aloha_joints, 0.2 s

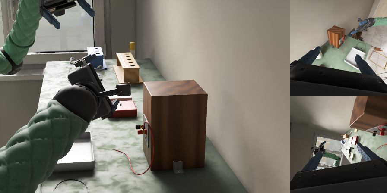R joints 74 69 -67 134 -55 12 30, 621 -116 239, 34 94 -2, 42 -17 -89, 110. L joints 56 64 -15 135 -81 69 -2, 565 235 337, 50 -73 -46, -86 -46 -21, 110. Torso joints 461. Base. Camera 548 -1154 537, 16 94 -31, 99 -16 0
[0.971, 1.118, -0.259, 2.359, -1.406, 1.197, -0.039, 1.00, 1.292, 1.205, -1.172, 2.331, -0.967, 0.218, 0.526, 1.00, 0.461, 0.000, 0.000, 0.000]

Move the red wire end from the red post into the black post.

[0.965, 1.119, -0.258, 2.361, -1.408, 1.194, -0.040, 1.00, 1.385, 1.231, -1.331, 2.346, -0.941, 0.101, 0.613, 1.00, 0.462, 0.000, 0.000, 0.000]
